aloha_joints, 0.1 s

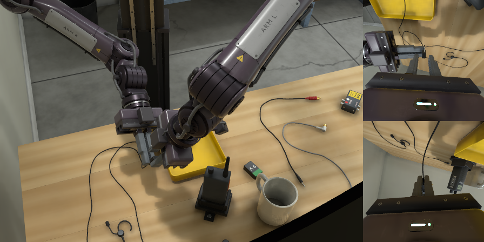R joints 4 14 -76 75 53 -14 8, 434 15 908, 90 19 -39, -33 88 -33, 4. L joints 63 24 -93 69 -60 10 52, 453 33 946, -23 -42 -88, 95 12 -30, 24. Torso joints 946. Base. Camera 992 48 1668, -66 5 -75, 6 100 2
[1.094, 0.417, -1.631, 1.197, -1.050, 0.176, 0.909, 0.22, 0.068, 0.249, -1.318, 1.314, 0.923, -0.244, 0.132, 0.04, 0.946, 0.000, 0.000, 0.000]

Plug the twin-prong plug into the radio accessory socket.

[1.082, 0.405, -1.635, 1.184, -1.037, 0.169, 0.905, 0.22, 0.068, 0.249, -1.318, 1.314, 0.923, -0.244, 0.132, 0.00, 0.946, 0.000, 0.000, 0.000]
